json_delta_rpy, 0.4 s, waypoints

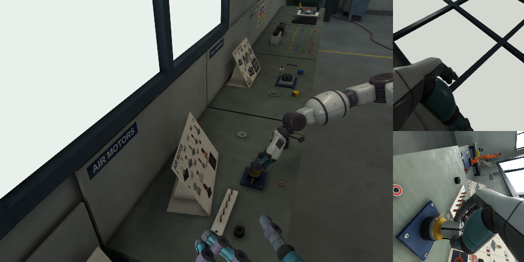R 654 -292 113, 66 4 -75, -5 100 1, 32, tips 22 31 153, 33 84 154, 9 83 154. L 570 454 601, 79 -59 17, -50 -77 -39, 119, tips 21 14 152, 30 -130 154, 6 -130 154. Base. Camera 525 738 1003, 32 -75 -58, -93 -37 -2

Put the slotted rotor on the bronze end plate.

{"right": {"position": {"x": 0.2, "y": 0.9, "z": -2.1}, "rotation": {"roll": -0.3, "pitch": 0.0, "yaw": 0.5}, "grip": 0.15, "thumb": {"thumb_x": 1.9, "thumb_y": 23.3, "thumb_z": -6.2}, "index": {"index_x": -1.3, "index_y": -15.1, "index_z": -3.8}, "middle": {"middle_x": -0.7, "middle_y": -10.5, "middle_z": -3.9}}, "left": {"position": {"x": -0.2, "y": 0.1, "z": 0.0}}, "base": {"forward": -0.1, "left": -0.1, "turn_left": 0.0}}
